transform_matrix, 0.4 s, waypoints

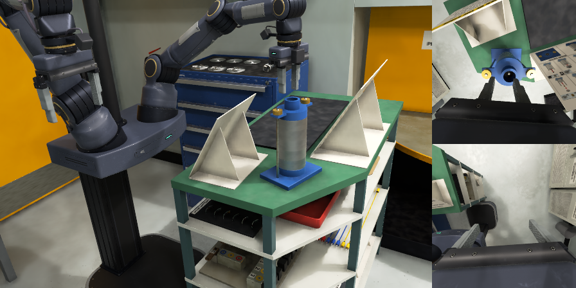R 343 -402 1217, 0 0 -100, 0 -100 0, 110. L 624 109 1147, 0 0 -100, 39 92 0, 40. Base. Camera 1024 -864 1453, -52 75 -42, 84 54 -7
right matrix: 1.000 -0.001 -0.002 0.343 -0.001 -1.000 0.001 -0.402 -0.002 -0.001 -1.000 1.217; gripper: 0.110
left matrix: -0.921 0.390 0.001 0.624 0.390 0.921 0.004 0.109 0.001 0.004 -1.000 1.147; gripper: 0.040
base: 0.000 0.000 0.000

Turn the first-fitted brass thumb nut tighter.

right matrix: 1.000 -0.001 -0.001 0.343 -0.001 -1.000 0.000 -0.402 -0.001 0.000 -1.000 1.217
left matrix: -0.937 -0.350 0.005 0.609 -0.350 0.937 0.001 0.063 -0.005 -0.001 -1.000 1.129
